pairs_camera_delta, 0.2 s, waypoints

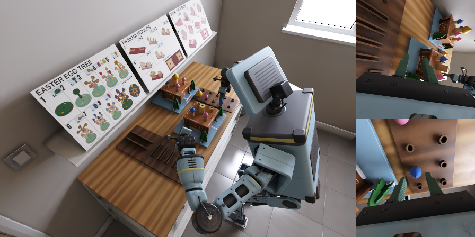R 332 -155 1407, 1 68 73, 51 -64 58, 48. L 12 92 1051, -13 -10 99, 37 -93 -5, 33. Base. Camera 1858, -1 -68 -74

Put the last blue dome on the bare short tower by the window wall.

R: position x=+0 y=+5 z=+6 | L: position x=+0 y=+0 z=+0
